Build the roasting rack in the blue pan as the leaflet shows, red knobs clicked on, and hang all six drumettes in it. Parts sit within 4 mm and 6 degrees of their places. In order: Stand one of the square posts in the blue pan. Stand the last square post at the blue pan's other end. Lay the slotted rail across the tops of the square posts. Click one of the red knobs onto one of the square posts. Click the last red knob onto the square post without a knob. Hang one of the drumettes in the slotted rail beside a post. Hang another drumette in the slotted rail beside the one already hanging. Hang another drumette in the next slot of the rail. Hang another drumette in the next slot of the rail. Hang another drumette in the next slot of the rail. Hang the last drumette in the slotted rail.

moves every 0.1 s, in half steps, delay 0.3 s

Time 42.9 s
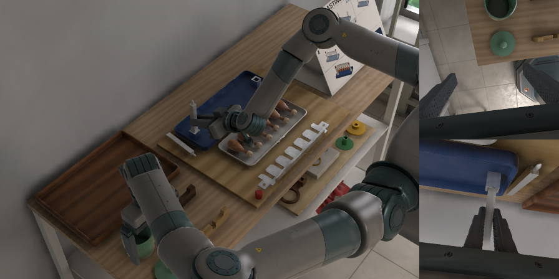C547 R478835584434550556435500424015e575745583 L459801441500600500565500576128e501721368

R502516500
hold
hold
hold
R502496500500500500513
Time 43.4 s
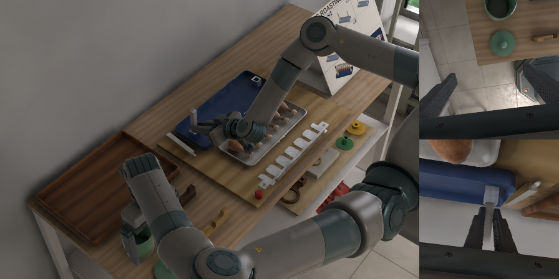C547 R478841584434549556435500424015e574750582 L459801441500600500565500576128e501721368

hold
hold
hold
R504498501
hold
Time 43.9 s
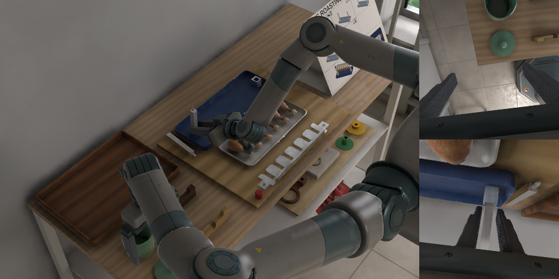C547 R478841584434550556435501424028e574750582 L459801441500600500565500576128e501721368

R505498497
R515498478498500499500
R522498454493504496500
R505500427487508489500
R482506410481512482500
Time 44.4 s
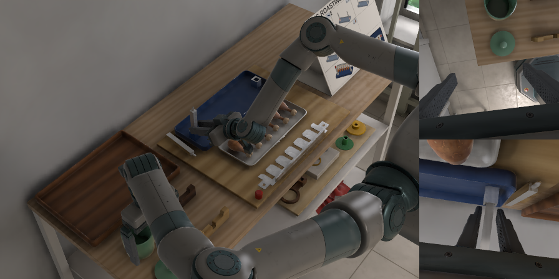C547 R478841583434550556435500424028e574750582 L459801441500600500565500576128e501721368

R466514420481514482500e460522438
R467522440484510483500e471540456
R480518470e487542479
R493508489495502495500e494528491
Re497514497
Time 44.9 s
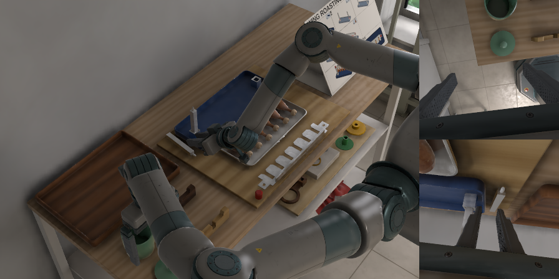C547 R475843568444562555430499429028e568751573 L459801441500600500565500576128e501721368

hold
hold
hold
hold
R494516510
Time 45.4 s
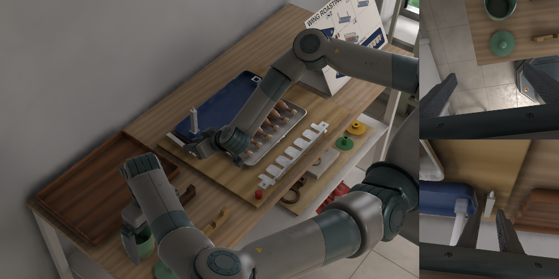C547 R474845566446565554429499430028e568754572 L460801441500600500565500576128e501721368

R488532517502502501500
R486542518
R489538515
R494522510
hold
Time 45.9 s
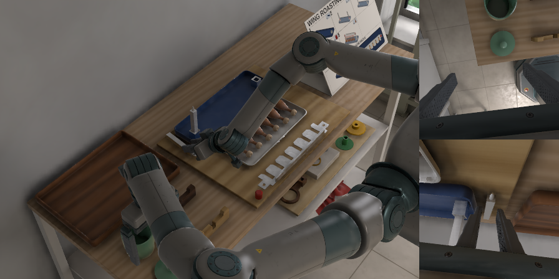C547 R472849568446564555429500430028e567758571 L460800441500600500565500576128e501721368

hold
hold
R504498499500500500472
hold
hold
hold
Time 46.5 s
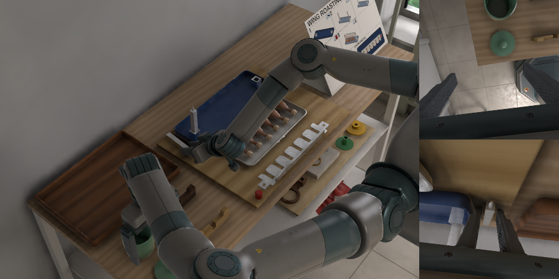C547 R471852569446564555428500430028e567761570 L460801441500600500565500576128e501721368

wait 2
R502466500
R502430500497502503500
R503390503490510509500
R506370507481518515500
R512360518476524518500
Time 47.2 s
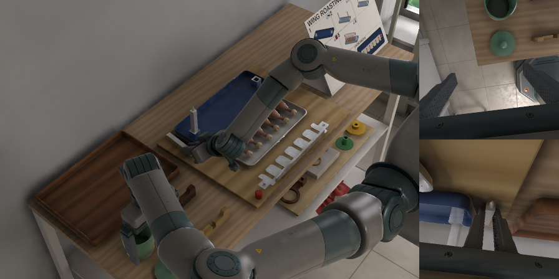C547 R471850569446564555428500430015e567758571 L459801441500600500565500576128e501721368

R519358526472526519500
R531364542472528521500
R542374556472528521500
R554388571472528521500
R565402583472528519500
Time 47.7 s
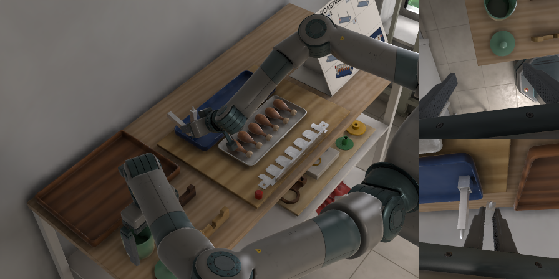C547 R472823572447566553420482442015e574741581 L459801441500600500565500576128e501721368

R574420593472528519500e590460583
R576436595470532522500
R558460568459552535500
R534480537444574550500
R511494512434590561500
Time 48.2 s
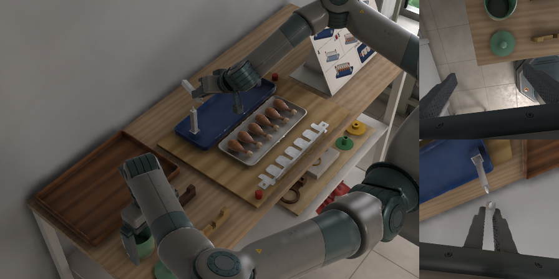C547 R484802588447569549415460465015e592730598 L459800441500600500565500576128e501721368

R503498503430598568500
R502498501428600569500
R504498501429600571500
R505496503429600571500
R510496508430596568500e504570507
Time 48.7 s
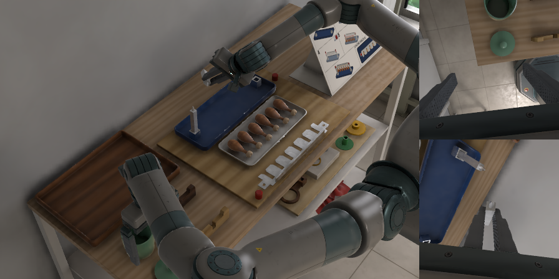C547 R489799594448570549437430534015e597741605 L459801441500600500565500576128e501721368

R532492538443578553500
R559486572456556537500
R582486600467540524500
R593492611472532519500
R595504611474530519500
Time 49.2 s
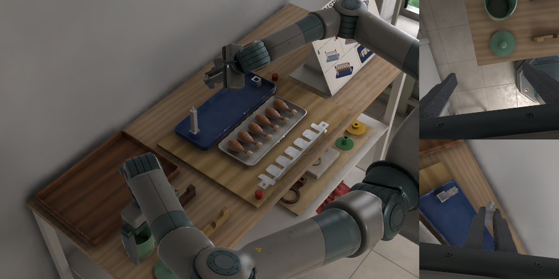C547 R492798598448570549509448585015e602754609 L459801441500600500565500576128e501721368

R592512609473530517500
R590520610473532517500e608528540
R590526610473532517500e607524534
R590534610473532517500
R589542606473532517500
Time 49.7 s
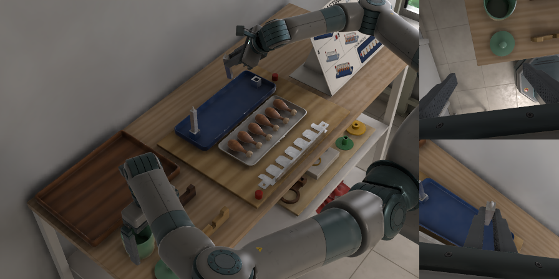C547 R510799620449573545536470588015e626759621 L460800442500600500565500576128e501721367

R586550603475532516500
R580556592477530514500
R557562566484522510500
R534560537491512506500
R513546513
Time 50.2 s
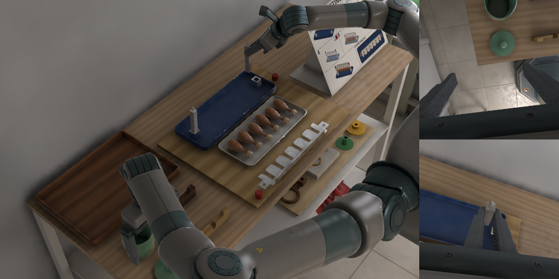C547 R528807643450576542558493581015e647766625 L460800441500600500565500576128e501721367

hold
hold
hold
R504498499498500500500
hold
